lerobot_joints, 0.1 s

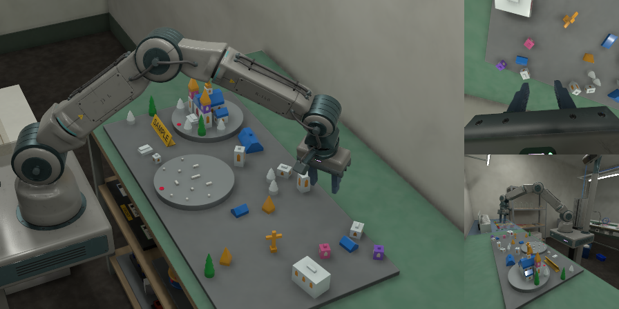R joints 22 44 -18 71 28 64 -78, 640 -290 1024, 20 12 -97, -52 85 0, 45. Torso joints 542. Base. Camera -89 -1307 2052, 35 71 -61, 90 -44 0
{"j1.pos": 22.0, "j2.pos": 43.9, "j3.pos": -17.7, "j4.pos": 70.8, "j5.pos": 28.1, "j6.pos": 63.8, "j7.pos": -77.7, "grip.pos": 41, "t1.pos": 542.0, "forward.pos": 0.0, "left.pos": 0.0, "turn_left.pos": 0.0}

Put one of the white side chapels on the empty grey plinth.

{"j1.pos": 23.7, "j2.pos": 52.6, "j3.pos": -15.6, "j4.pos": 59.0, "j5.pos": 29.6, "j6.pos": 66.4, "j7.pos": -79.4, "grip.pos": 41, "t1.pos": 541.8, "forward.pos": 0.0, "left.pos": 0.0, "turn_left.pos": 0.0}
